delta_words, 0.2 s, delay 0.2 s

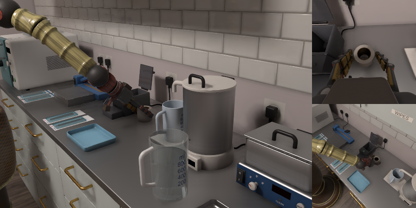R -71 479 1234, 57 70 42, 60 -1 -80, 79. Camera 519, -1 34 94, 100 4 0

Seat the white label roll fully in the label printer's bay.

R right 1 up 3 tipnear 2 cw 3 tipleft 5
